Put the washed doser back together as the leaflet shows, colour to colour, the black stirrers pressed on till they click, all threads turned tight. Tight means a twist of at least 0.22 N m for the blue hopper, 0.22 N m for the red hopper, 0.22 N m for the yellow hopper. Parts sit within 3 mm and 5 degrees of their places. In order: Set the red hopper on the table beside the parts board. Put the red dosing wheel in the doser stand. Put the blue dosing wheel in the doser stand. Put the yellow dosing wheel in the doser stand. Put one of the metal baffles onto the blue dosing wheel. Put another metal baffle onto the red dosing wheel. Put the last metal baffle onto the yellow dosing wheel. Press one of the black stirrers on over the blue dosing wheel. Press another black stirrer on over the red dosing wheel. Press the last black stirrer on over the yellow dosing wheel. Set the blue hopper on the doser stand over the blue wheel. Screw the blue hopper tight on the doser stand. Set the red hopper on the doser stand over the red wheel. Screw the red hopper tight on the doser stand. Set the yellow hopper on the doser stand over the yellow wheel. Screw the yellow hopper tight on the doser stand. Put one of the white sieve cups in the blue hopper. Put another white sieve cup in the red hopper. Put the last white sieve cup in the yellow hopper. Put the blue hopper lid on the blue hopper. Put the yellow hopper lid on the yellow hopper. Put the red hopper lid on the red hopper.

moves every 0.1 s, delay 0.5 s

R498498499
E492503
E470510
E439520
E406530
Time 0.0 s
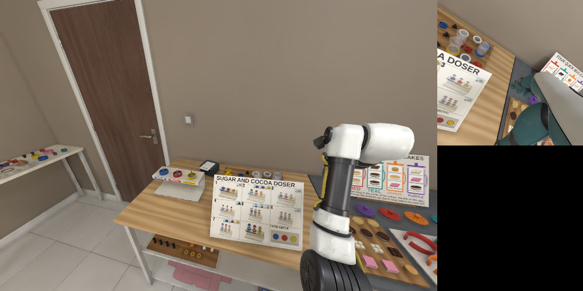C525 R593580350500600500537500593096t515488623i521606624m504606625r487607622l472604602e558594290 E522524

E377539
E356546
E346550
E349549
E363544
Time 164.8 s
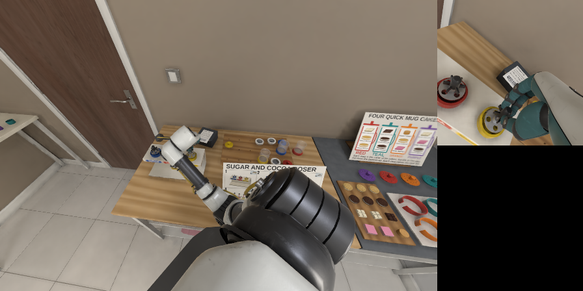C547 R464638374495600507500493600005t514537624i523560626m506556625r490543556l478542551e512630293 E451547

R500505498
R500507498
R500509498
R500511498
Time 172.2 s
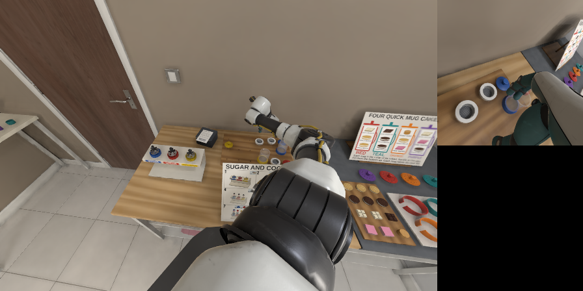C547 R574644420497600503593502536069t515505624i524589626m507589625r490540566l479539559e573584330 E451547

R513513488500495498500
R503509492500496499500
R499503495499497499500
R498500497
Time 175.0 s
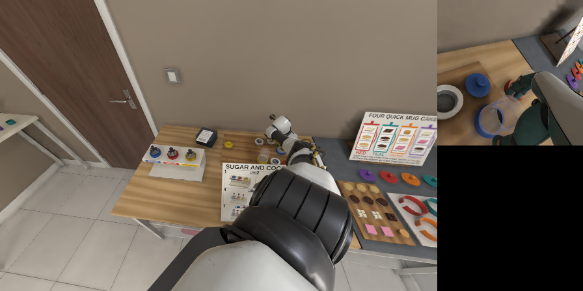C547 R603668413499600500594501535068t515506624i524589626m507588625r490540566l479539559e570594326 E451547

Rt503539490i498481497m500481495l501500497
Rt503534491i498483497m499483495r500500497
Rt502531493i498483497m499483496r500500497l501501498
R499495497t501524495i499487498m500486497l501500498
R499490497t501520497i499489499m500489498r500500497l500500498
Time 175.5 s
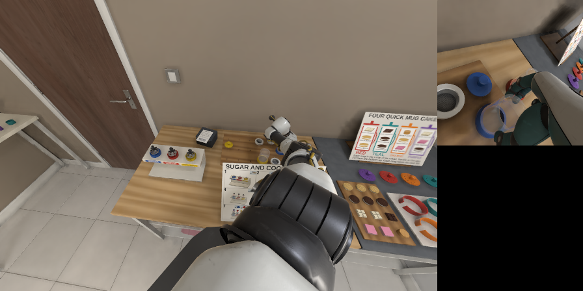C547 R603669414500600500594500535052t515513624i524580626m506581625r490540566l479539559e567596327 E451547

R497483500500498499500t501516497i499491499m500491498r500500497l500500498
R492476504500495499500t501512499i499493500m500493499l500500498
R480473509500491500500t500510499i499494499m500494499r500501497l500501498
R464471513500487500500l500501498
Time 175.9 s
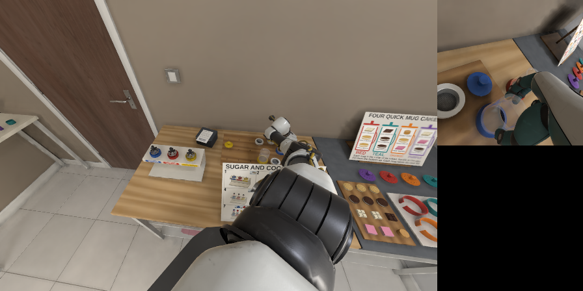C547 R603670414500600500594500535049t515515624i524579625m506580625r490540562l479540556e567596327 E451547

R451472515500484500500t501515498i499494499m500493499
R444474515500483500500t501518497i499493499m500491498r500501499l500501499
R441477513500482500500t501519497i499492499
R441477511500482501500t501519497i499491499m500490498r500501499
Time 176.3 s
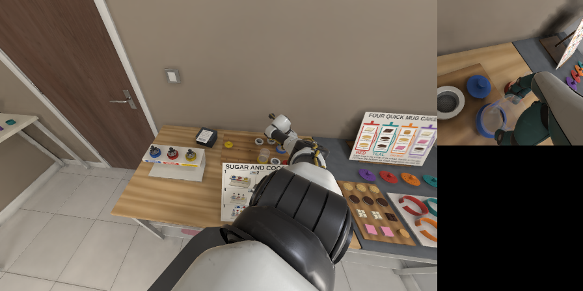C547 R602665415500600500593500538051t515514624i524579626m506580625r490540559l479540553e572592326 E451547

R441477508500482501500r499501499
R442475506500482500500
R442475503500482500500
R443474502500481500500
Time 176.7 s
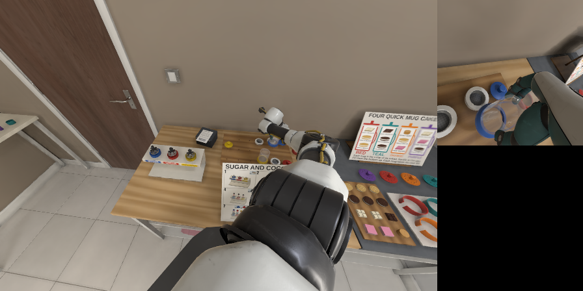C547 R585655420500600500583499555051t514514624i524579625m506580625r490541557l478541552e575585327 E451547

R442472500500480501500
R444471497500480501500
R445470494500480500500
R446469492500479500500t501517497i499492499m500491498r500501500
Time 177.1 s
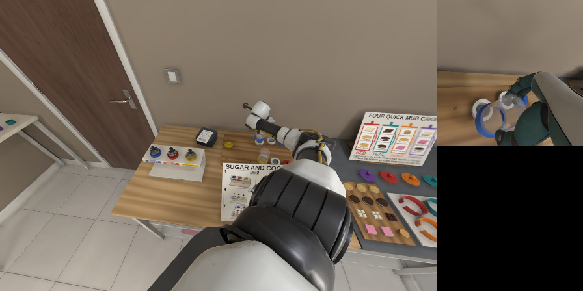C547 R562647424500600500567500574050t514514624i524579625m506580625r490542556l478542551e573586328 E451547

R446468490500479500500
R449468488500479500500
R451467487500479500500
R454467486500479500500
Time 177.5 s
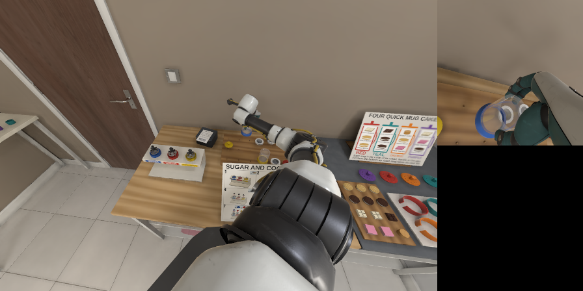C547 R540637424500600500546500589050t514514624i524579625m506580625r490542556l478542551e569589330 E451547

R454467485500479501500
R455468484500479501500
R452470483500479500500
R451474483500479500500
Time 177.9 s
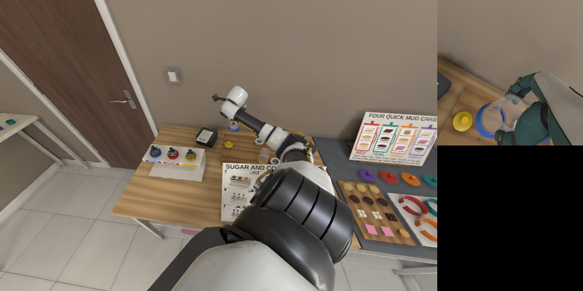C547 R519625421500600500519499598050t514514624i524579625m506580625r490543556l478542551e563592332 E451547

R447477483500479500500
R444480482500481500500
R441484481500482500500
R441488480500484500500
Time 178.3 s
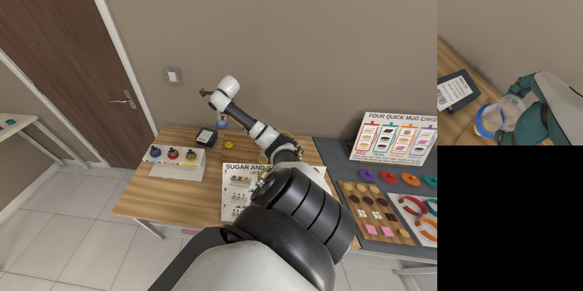C547 R501613415500600501490499599050t514514624i524579625m506580625r490543556l478542551e554595334 E451547

R442491479500485500500
R441493477500486500500
R442496476500488500500
R443499475500489500500
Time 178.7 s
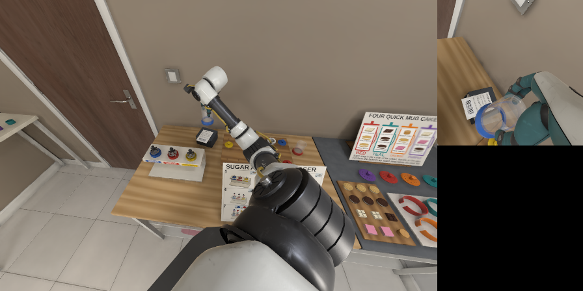C547 R484605409500600501466499594050t514514624i524579625m506580625r490543556l478542551e534601335 E451547

R443504474500490500500
R445508473501491500500
R447514473501491501500
R449520473500492501500
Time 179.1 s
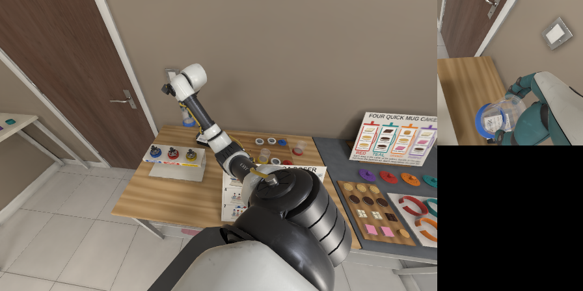C547 R462601402500600500446500584050t514514624i524579625m506580625r490543556l478542551e509603331 E451547

R455526476500493500500
R463531479500493500500
R474529485500494500500
R485522490500496500500
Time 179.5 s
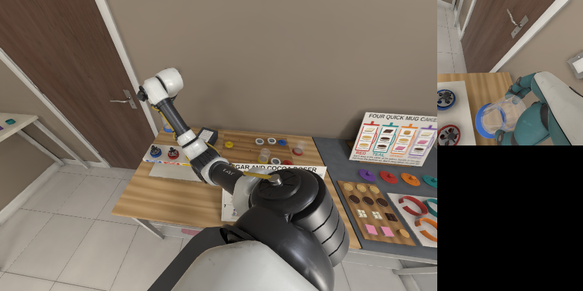C547 R439602392500600500434500575050t514514624i524579625m506580625r490543556l478542551e489603322 E451547

R492512495
R497505497
hold
hold
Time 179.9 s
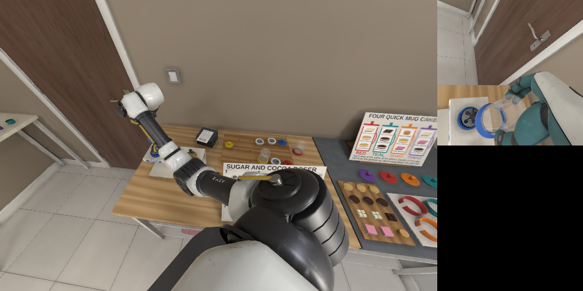C547 R419613382500600500426500567050t514514624i524579625m506580625r490543556l478542551e480604312 E451547

hold
hold
R501499499
R502499499
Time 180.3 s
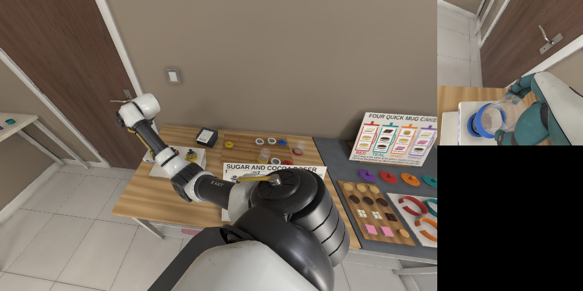C547 R414620379500600500423500564050t514514624i524579625m506580625r490543556l478542551e478605309 E451547

hold
R501498499
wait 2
R499499498
R498501499
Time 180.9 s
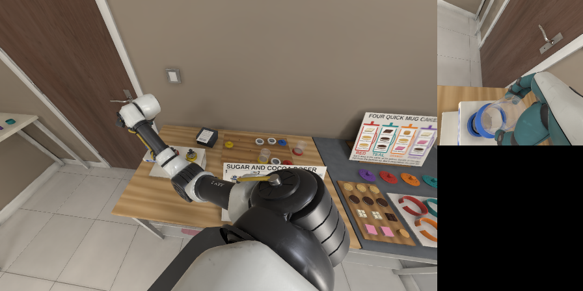C547 R415620379500600500423500564050t514514624i524579625m506580625r490543556l478542551e479606309 E451547

R499504499
R500506499
R500509498
R500512498
R500516498
R500518499
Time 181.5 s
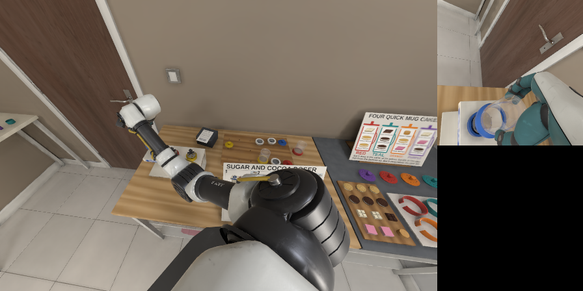C547 R414621380500600500423500564050t514514624i524579625m506580625r490543556l478542551e479606309 E451547

R500517499
R500514499
R501510498
R501506498
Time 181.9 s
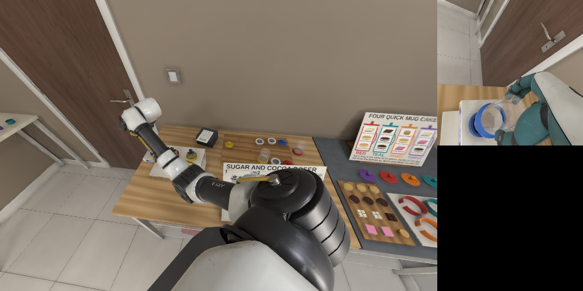C547 R414625380500600500423500564050t514514624i524579625m506580625r490543556l478542551e480607309 E451547

R500503498
hold
hold
R500498499
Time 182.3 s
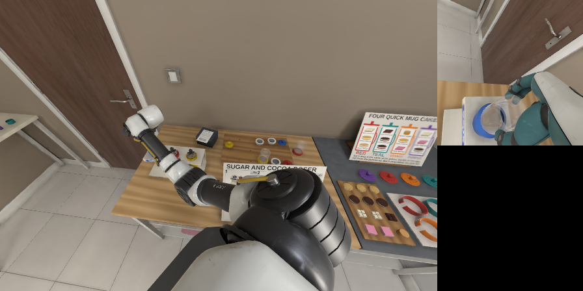C547 R414632380500600500423500564050t514514624i524579625m506580625r490543556l478542551e481609307 E451547

hold
Rt500518498m501490498
hold
R500499499500512500500
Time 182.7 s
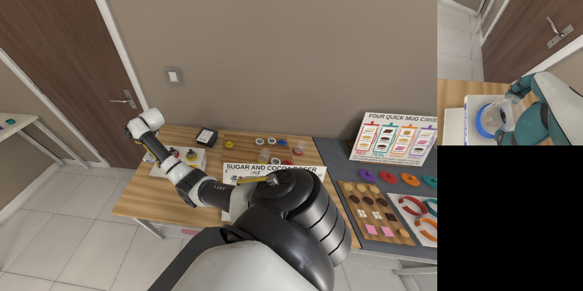C547 R414635380500600500423500564050t515514624i524579625m506580625r490543556l478542551e482610307 E451547

R501499499500533500500
R501499499500550500500
R500499498501556500500
R500499498501555500500
R501499499501553500500
R501499499500550500500t503517498m499490498
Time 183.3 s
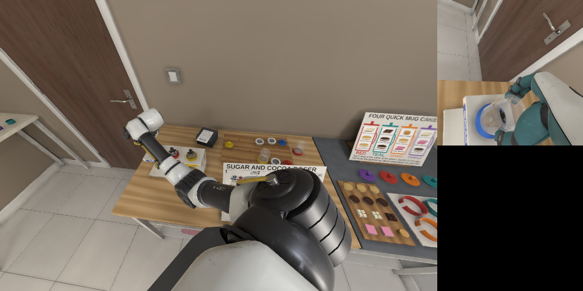C547 R414635380500600500430500572050t514513624i524579625m507579625r490543556l478542551e481610306 E451547

R501499498500543500500
R501499498500532500500t502515498i499494500m499492498
R502499498500522500500t500507499i499497500m500496499
R502499498500515500500t499500500i500501500m501500500
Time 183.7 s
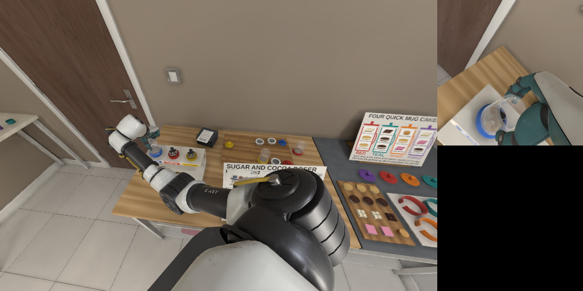C547 R414635380500600500496500600050t513514624i524579625m507580625r490543556l478542551e473606300 E451547

R502499498500500500500t499497500i500502500m501503500
R502499499500484500500t499496500i500504500m500505500
R502499498500472500500t500495500i500506500m500506500r500498502l500499502
R501497499501468500500m499504500r500499504l500499503
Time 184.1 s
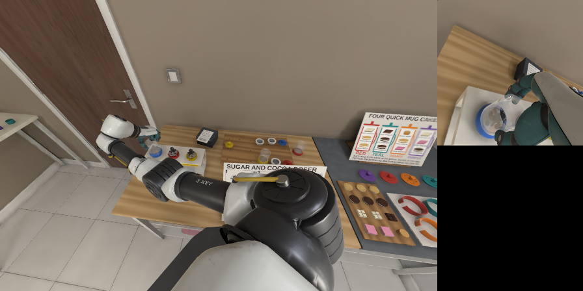C547 R414635380500600500548500588051t514513624i524579625m507580625r490543556l478542551e464592304 E451547

R500498498501461500500t501498500r500497505l501497504
R499498499501453500500t501500500m499500500r500499506l501499505
R500498499500446500500
R500497499500443500500r500501503l500500503
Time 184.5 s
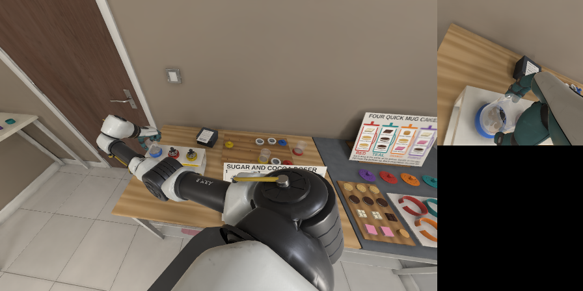C547 R415635380500600500542500591057t514510624i524582626m507583625r490543556l478542551e464592304 E451547

R501498499500440500500r500500502
R500498499501439500500r500500502l500500502
R500498499500439500500t500506500i500495500m500495500
R499497498500438501500
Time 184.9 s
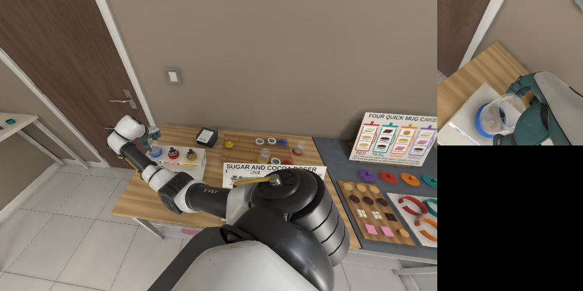C547 R415635380500600500487500599063t514507624i524586625m506586625r490540562l479539556e472605300 E451547

R500497498499449501500i500495500m500495500
R500497498499467501500t500504500i500495500m500495500
R500497498499497501500t501507500i499496500m500497500
R500498498499529500500t501523497i499489499m500490498r500500498l501500498
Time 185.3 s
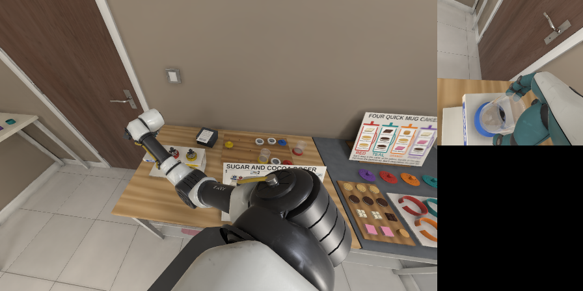C547 R415635380501600501419500559063t515508624i524586625m506586625r490540565l478539559e481610306 E451547

R501498497500552500500t503538490i498483497m500483495r500500497
R500498498500560500500i498482497l501500497
R500498499500562500500t503534491m499482495r500500497
R499498499500561500500t503528493i498484497m499485496r500500497l501500498
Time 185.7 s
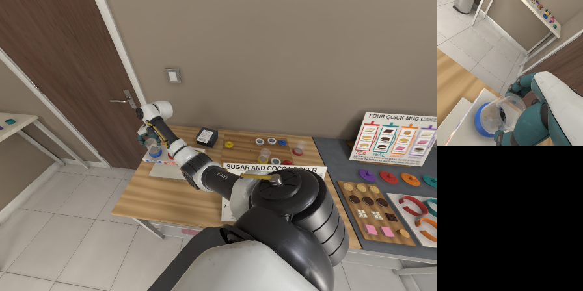C547 R414635380500600501400500504053t515512624i524581626m506581625r490540566l478539560e485603318 E451547

R500498499501560500500t502520496i498488498m500489497l501500498
R500498499501558499500t502515497i499491499m500491498r500500497l500500498
R500498499501554499500t502511499i499494500m500494499l500500498
R500498499501548499500t502509499i499495500m500495500r500501497l500500498
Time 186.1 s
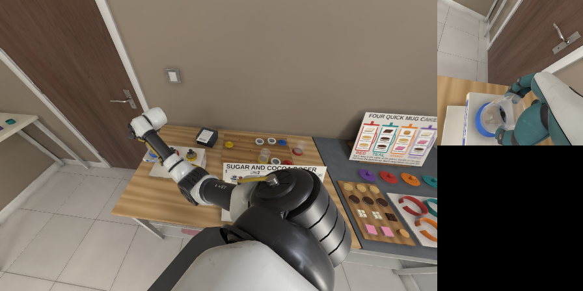C547 R415635380500600499424500565049t514516624i524580625m507580625r490540563l479539557e483610309 E451547

R500498499501542500500t502511499m500495499l500501498
R500498499500537500500t501511499
R501498499500528500500t500504500i500498500m500498500r500499500l500500501
R501498499500517500500t500499500i500501500m500501500r500499501
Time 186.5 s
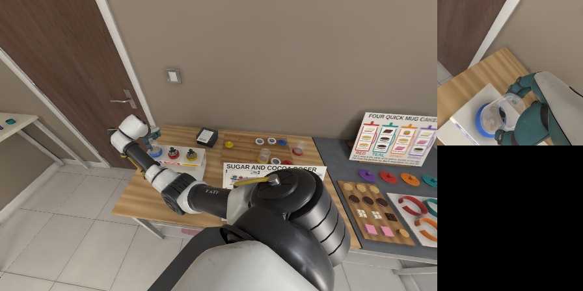C547 R415635380500600499493501600050t514514624i524580625m506580625r490540560l479540555e474607300 E451547

R501498499500498500500t501497500i500503500m500503500
R501498499500481500500t501496500i500506500m500505500r500500501
R501498498500471500500t501495500i500506500m500506500r500500502l500500502
R501497498501467500500i500504500m500504500l501499503
